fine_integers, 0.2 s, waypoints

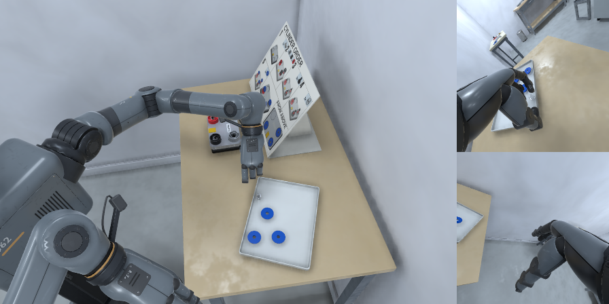R 505 -3 309, 0 0 -100, 100 0 0, 96, tips 17 -13 122, 29 106 123, 6 107 125, -18 107 121. L 454 447 72, -1 0 -100, -46 89 0, 20, tips 17 -22 108, 26 -71 109, 6 -44 74, -13 -40 66. Base. Camera 725 -72 915, -34 53 -78, 89 45 -9
50478,-308,30920,22225,22198,11,9600,1685,-1271,12193,2906,10597,12349,560,10700,12461,-1797,10680,12108,45387,44703,7197,7397,-30472,9,1969,1740,-2154,10769,2621,-7132,10876,560,-4413,7425,-1312,-4024,6613,0,0,0

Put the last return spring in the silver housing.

50496,-303,30906,22232,22209,8,9600,1682,-1267,12195,2905,10593,12350,560,10697,12462,-1797,10676,12109,49186,42534,6076,7013,-30634,87,1581,1741,-2454,10769,2629,-6836,10935,560,-4409,7450,-1311,-4025,6739,11,12,0
